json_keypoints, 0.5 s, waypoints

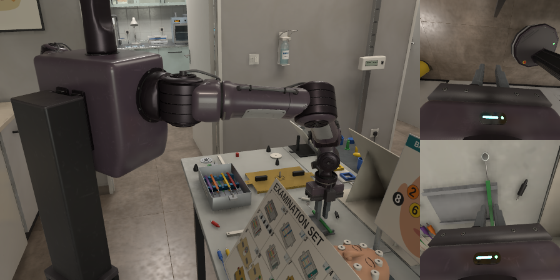R 505 -440 40, -1 0 -100, 71 -71 0, 16. L 458 345 164, 0 1 -100, -70 -71 -1, 24. Base. Camera -484 -684 709, 76 53 -38, 56 -83 -3
{"right": {"points": [505.6, -440.2, 159.6, 492.2, -427.7, 39.7, 517.6, -452.9, 39.5]}, "left": {"points": [458.2, 344.1, 283.6, 442.8, 329.3, 163.5, 473.8, 360.7, 163.8]}, "base": [0.0, 0.0, 0.000]}

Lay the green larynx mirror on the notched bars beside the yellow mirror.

{"right": {"points": [505.6, -441.5, 146.0, 492.3, -428.1, 26.2, 517.6, -453.4, 25.9]}, "left": {"points": [458.9, 345.0, 283.8, 442.1, 329.6, 164.0, 473.4, 360.6, 163.7]}, "base": [0.1, 0.0, -0.001]}
